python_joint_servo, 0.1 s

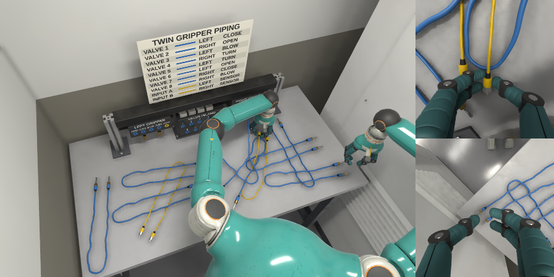R joints 134 69 -92 99 114 -91 -33, 497 -187 208, 0 -3 -100, 1 100 -3, 15, tips 0 -17 146, 12 15 146, -12 15 146. L joints 103 46 -74 62 90 -86 -41, 638 178 17, 0 -1 -100, -18 98 -1, 11, tips 0 19 145, 12 -7 147, -12 -10 147. Torso joints 406. Base. Camera -222 146 1128, 55 19 -82, 35 -94 2
right.servo_j([2.346, 1.209, -1.610, 1.729, 1.990, -1.585, -0.578])
right.gripper.move(0.015)
right.move_thumb(0.000, -0.017, 0.146)
right.move_index(0.012, 0.015, 0.146)
right.move_middle(-0.012, 0.015, 0.146)
left.servo_j([1.795, 0.803, -1.288, 1.076, 1.563, -1.495, -0.724])
left.gripper.move(0.011)
left.move_thumb(0.000, 0.019, 0.145)
left.move_index(0.012, -0.007, 0.147)
left.move_middle(-0.012, -0.010, 0.147)
torso.move(0.406)
base.move(0.000, 0.000, 0.000)

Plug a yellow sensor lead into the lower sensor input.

right.servo_j([2.347, 1.207, -1.610, 1.726, 1.990, -1.586, -0.579])
left.servo_j([1.789, 0.803, -1.293, 1.073, 1.559, -1.494, -0.726])
left.gripper.move(0.000)
left.move_thumb(0.000, 0.008, 0.141)
left.move_index(0.012, 0.001, 0.143)
left.move_middle(-0.012, 0.000, 0.143)
